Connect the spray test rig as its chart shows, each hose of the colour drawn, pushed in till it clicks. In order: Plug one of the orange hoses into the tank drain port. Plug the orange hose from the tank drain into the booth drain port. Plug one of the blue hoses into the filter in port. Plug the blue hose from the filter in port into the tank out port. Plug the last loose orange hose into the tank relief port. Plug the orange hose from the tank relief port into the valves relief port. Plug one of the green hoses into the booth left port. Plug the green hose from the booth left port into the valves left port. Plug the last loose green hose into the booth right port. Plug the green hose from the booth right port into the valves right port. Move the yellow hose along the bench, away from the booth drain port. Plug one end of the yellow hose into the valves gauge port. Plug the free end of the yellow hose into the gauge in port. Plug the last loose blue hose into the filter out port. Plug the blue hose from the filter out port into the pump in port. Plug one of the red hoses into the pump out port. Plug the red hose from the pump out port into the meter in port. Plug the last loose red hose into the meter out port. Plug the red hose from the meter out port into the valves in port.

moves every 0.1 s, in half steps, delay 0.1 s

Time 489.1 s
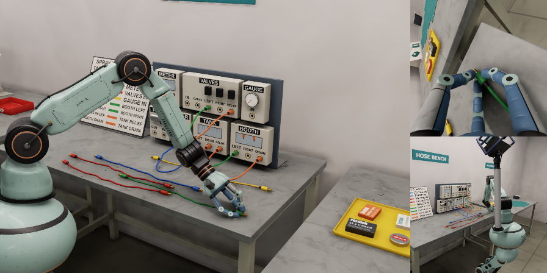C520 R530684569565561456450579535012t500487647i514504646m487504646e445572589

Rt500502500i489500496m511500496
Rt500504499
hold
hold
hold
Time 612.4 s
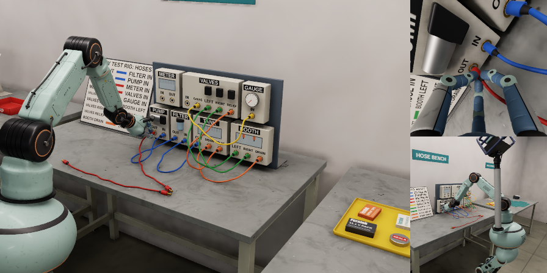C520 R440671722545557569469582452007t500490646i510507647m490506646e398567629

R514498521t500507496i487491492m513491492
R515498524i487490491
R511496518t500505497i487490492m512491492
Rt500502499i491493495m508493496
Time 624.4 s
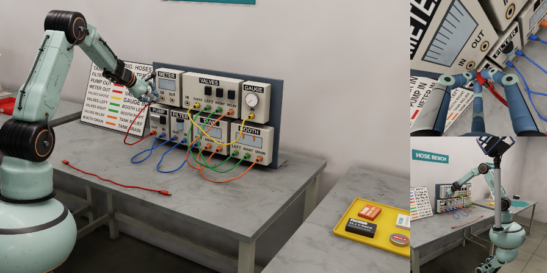C520 R450628714557561556476577440012t500487646i513506646m486506647e392545609

R512504514
R508506513
R508502513501498498500
R507494510504498498500
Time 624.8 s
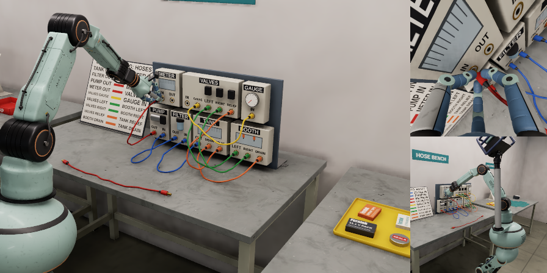C520 R452629717556561556477577440012t500487646i513506646m486506647e393547612

R504498505509504494500
R501502506517510488500
R502504504520502487500
R503504502516488489500
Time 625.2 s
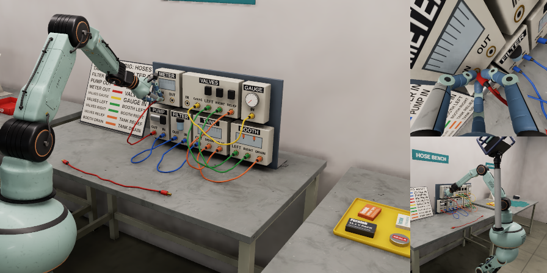C520 R452629717562551560481584449013t500487646i514506646m487508647e393547613

R507502500504482498500
R506498502494484505500
R504494505494496505500
R501496506498510503500
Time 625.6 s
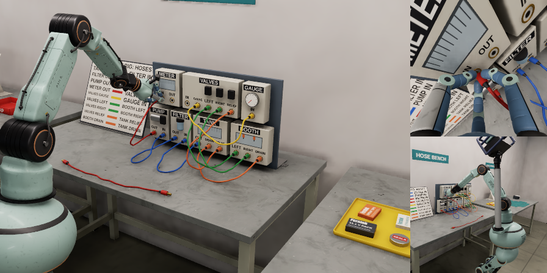C520 R453629717555552565485583447012t500487646i513506646m486507647e394547611

hold
R499500504
hold
hold
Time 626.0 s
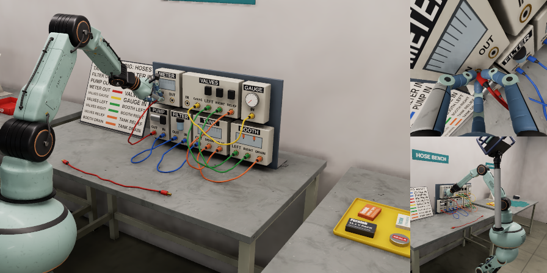C520 R453629718558553563482583447012t500487646i513506646m486508647e394547612

Ri494499498m506498498
Ri499500500m501500500
Rt500498500i502501500m498501500
hold
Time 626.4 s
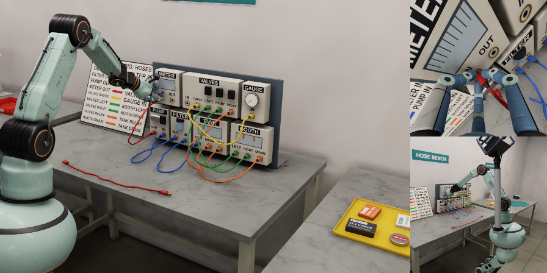C520 R453629718558552563482583447015t500487646i515507647m485509648e394547612

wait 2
R500502497498500499500
R494502491497498500500t500498501
R491502486494496501500
R489502482493496502500i499500500m501500500
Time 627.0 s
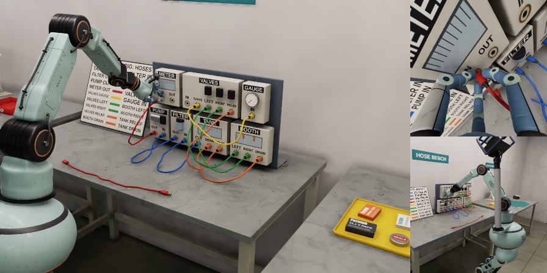C520 R452629717557553562482582446017t500485647i515507646m484508647e393546611

R491504486496496502500
hold
Rt500499500
R500500500i499501500m501500500
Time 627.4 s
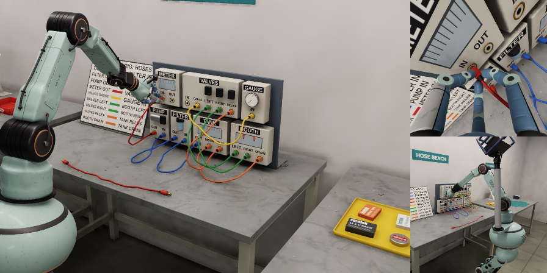C520 R450630714555555562483581443017t500485647i515507646m485508647e393545609

hold
Rt500505500i496499500m506497499
hold
Rt500505499i496498500
Rt500500499i496498500m500499500
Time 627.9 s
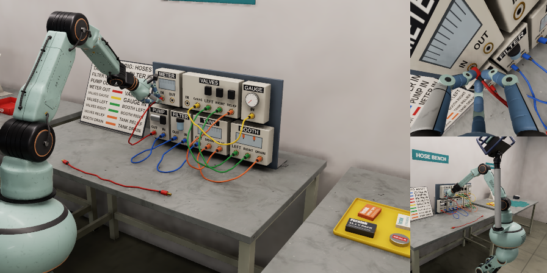C520 R450630714555555562483581443010t500487647i512507647m489507647e393545609

R500500500t500504498i496498498m504497498
Rt500507497i493496496m508495496
R500498503t500508497i493496495m510495495
R501496506t500507497i492495495m510494494
R504494508
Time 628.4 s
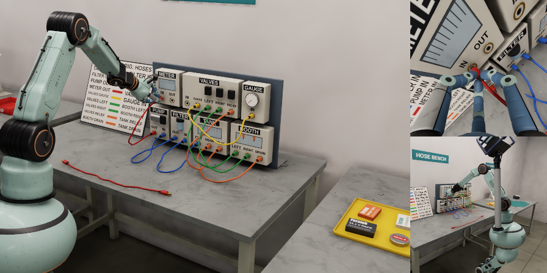C520 R450629715555555562483581443007t500489646i511506646m490507647e393545609

R509494512i491495495
R514498515
R515500519500500500500t500502499i494495497m507494496
R515498524
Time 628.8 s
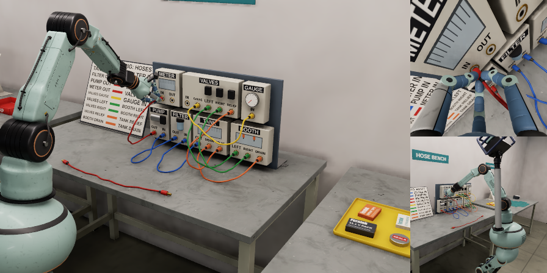C520 R451628716555556562483580443007t500492645i510508646m490509646e393546610

R511498518t500503499i494495497
R510496513
R510502513t500502499m507492496
R507506508
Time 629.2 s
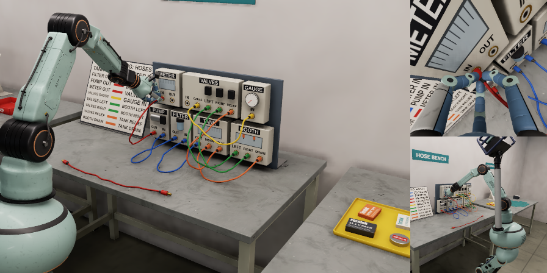C520 R452628717555556562482580443008t500493645i510510646m489511647e394546611

R500506497
R494502491
R496502492m507495497
Rt500504498i494497497
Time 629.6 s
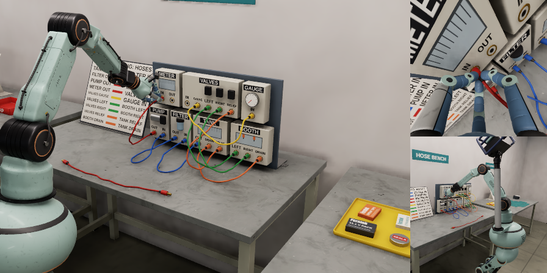C520 R451629716555556562483580443006t500491645i511506646m489506646e393545610

Rt500505498i493498497m508497497
R500500497t500506497i492498496m509497495
Rt500504498i495499498m506498497
Rt500500499i499500499m501500499
Rt500498500i502501500m498501500
Rt500495500i504502500m497502500
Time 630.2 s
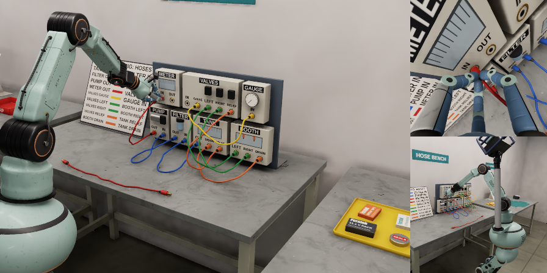C520 R451629715555556562483581443006t500491645i511505645m489506647e393545609

R498498496t500492501i506504501m494504500
R494486491497500500500t500490501i506505501m494505500
R489474482497498500500m495503500
R475462463497494500500
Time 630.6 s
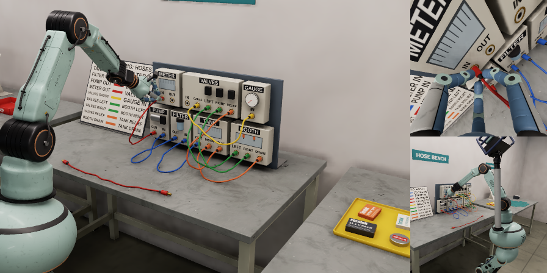C520 R450626713555556562483580442022t500481646i516509646m483510646e392543607

R463454447493486500500
R446458432490476500500
R432468428489470502500
R415482430487464500500
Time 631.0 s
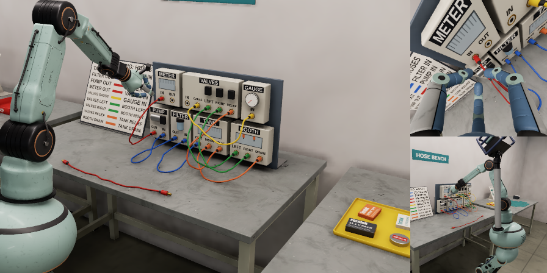C520 R438617700545560566493576436025t500480646i517510646m482510646e386533590

R406498436487460500500
R405522440484462498500
R408544443483460499500
R416560449486456512500
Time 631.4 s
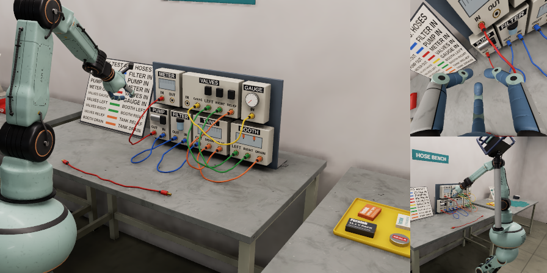C520 R417621687526567570514569429025t500480646i517510646m482510646e381528577

R420572449487454520500
R421582452483458512500
R423584456480462503500
R423586456482462504500
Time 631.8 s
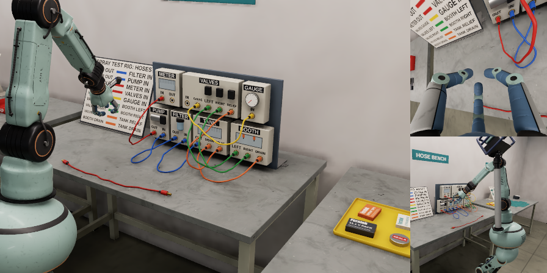C520 R399637677500576565531562428025t500480646i517510646m482510646e382528578

R425584456486464509500
R425584456487462510500
R425582456490464513500
R428582456491466516500
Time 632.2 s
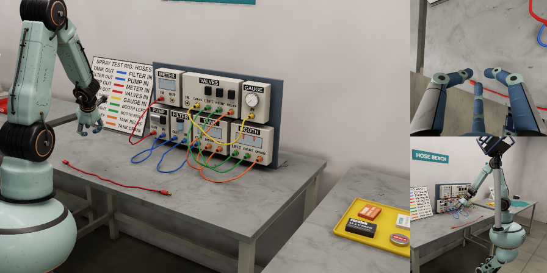C520 R383655668479581555546558433025t500480646i517510646m482510646e384532588

R430582460492468517500
R438578473496472515500
R448568488500478513500
R468550503502486507500
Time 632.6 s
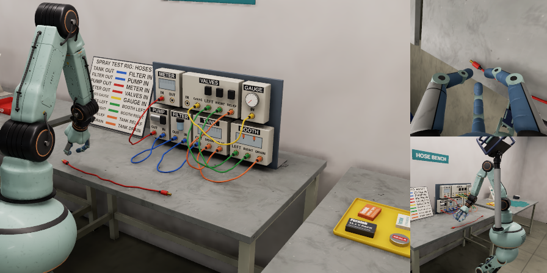C520 R368671661460579546553561441025t500480646i517510646m482510646e389540604

R483530509502492504500
R494514505
hold
R502500501502500501500
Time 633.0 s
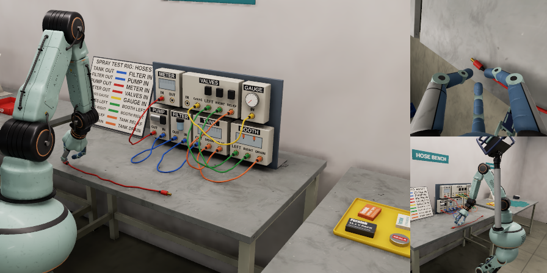C520 R366675663457578545554562444025t500480646i517510646m482510646e390544609

hold
hold
R494504505505500504500
R488508513510498510500
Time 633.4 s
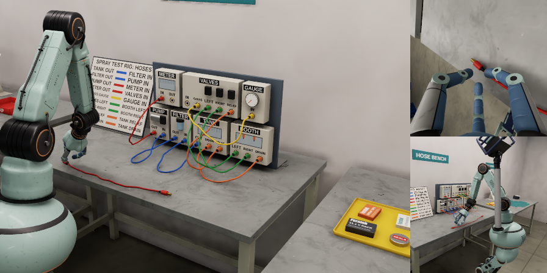C520 R366676663455576546553564445025t500480646i517510646m482510646e390545610

R483514522515498516500
R481520525518500519500
R483526522518500516500
R489528514512500511500
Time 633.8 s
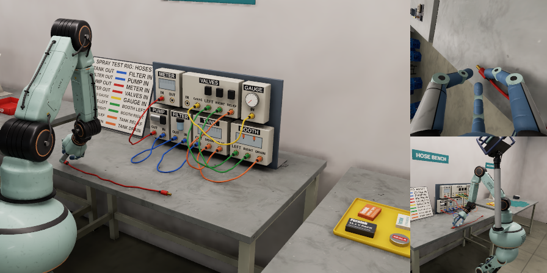C520 R361679668446565554546576454025t500480646i517510646m482510646e394554620

R495526506506500505500
R497522500503500502500
R498512499
R500504500
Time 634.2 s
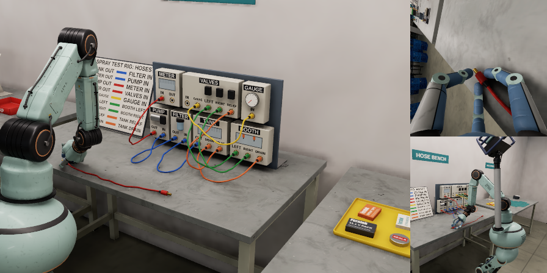C520 R361684669445562556544579457024t500480646i517509646m482509646e395559624

hold
Ri501502501m500502501
Rt500509501i491496501m510496501
Ri485493495m515493495
Ri486494494
Ri489497494m510498494
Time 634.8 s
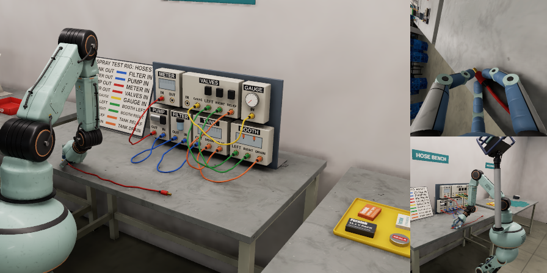C520 R361684669445562556543579456012t500487647i513505647m486505647e396560624

Rt500502499i490500496m509500496
Rt500503498
Rt500503497
hold
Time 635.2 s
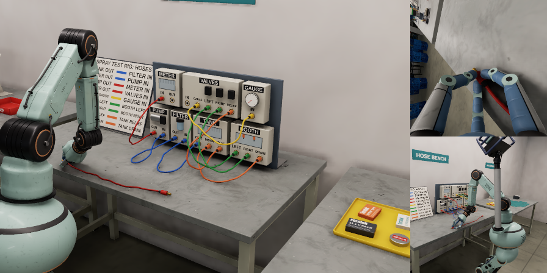C520 R361684669445562556544579456011t500488647i513506646m486506646e395560624

hold
hold
R500498500
R500494500
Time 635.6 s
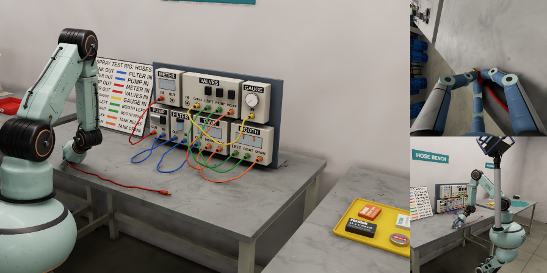C520 R361684669445562556544579456011t500490645i513506646m486506646e395560624

R500486500
R502476501
R508466503
R514460505
